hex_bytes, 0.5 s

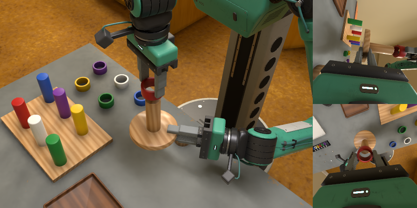R -10 492 521, 0 100 0, -56 0 83, 49. L 39 646 510, -98 0 20, 0 -100 0, 15. Camera 791, 0 73 68, 100 0 0

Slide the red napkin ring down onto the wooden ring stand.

7F87FB8B981D7CE803A537FE801802800801800FFF
